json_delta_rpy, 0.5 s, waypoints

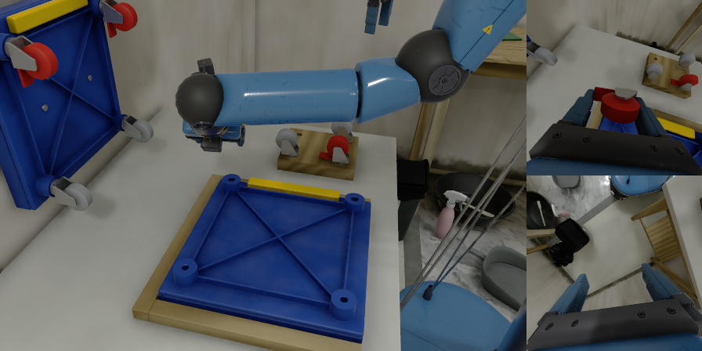R 530 -341 226, 0 0 -100, 0 100 0, 94. L 557 354 164, 39 -62 -68, -86 -51 -2, 69. Base. Camera 86 912 580, 45 -68 -57, -83 -56 2

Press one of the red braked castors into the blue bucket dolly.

{"right": {"position": {"x": 0.1, "y": -0.2, "z": -0.1}}, "left": {"position": {"x": 0.4, "y": 14.2, "z": -14.9}, "rotation": {"roll": 26.6, "pitch": 14.3, "yaw": -3.3}, "grip": 0.63}, "base": {"forward": 0.2, "left": 0.1, "turn_left": 0.0}}
